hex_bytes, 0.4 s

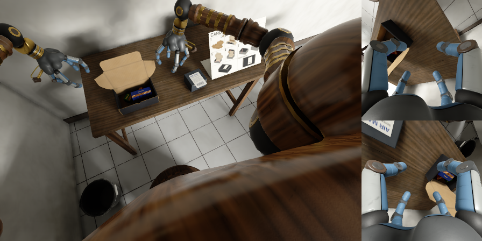R -59 677 688, -25 96 -14, -94 -28 -22, 109, tips 0 -65 179, 65 0 178, 0 64 178, -64 0 179. L -568 660 567, 32 94 11, -86 34 -38, 109, tips 0 64 179, 64 0 178, 0 -64 178, -64 0 178. Base. Camera 1682, 0 91 41, 100 0 0

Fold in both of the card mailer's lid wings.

40292F74D7448216087098008008008008008008008008008008008007F8805805800800800715800800800800800800800800800800800800800800800
